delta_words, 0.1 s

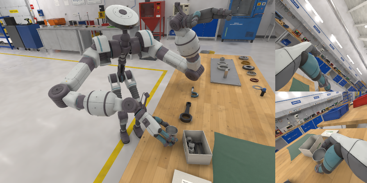R 134 583 525, 81 59 6, 7 0 -100, 67, tips 22 14 153, 30 102 155, 6 101 155. L 324 90 738, -10 7 -99, -97 22 11, 119, tips 21 13 152, 30 -130 154, 6 -130 154. Camera 622, -3 52 85, 100 6 0

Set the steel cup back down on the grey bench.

R left 8 up 11 near 1 open 11t500493500i500507500m500507500 L right 0
